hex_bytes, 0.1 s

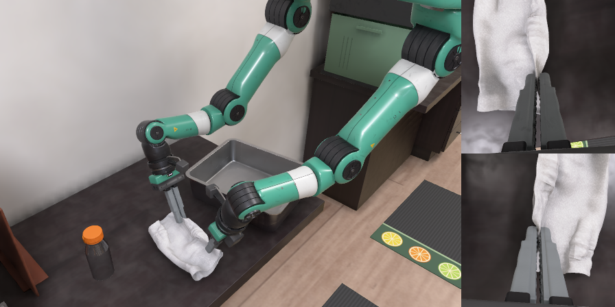R -132 740 779, 27 91 -30, -71 -2 -70, 3. L -43 740 675, -31 90 31, 74 2 67, 3. Base. Camera 1524, 0 56 83, 100 0 0

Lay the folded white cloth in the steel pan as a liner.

800800800800800800EFF7FF7FE7F9800800800EFE800800800
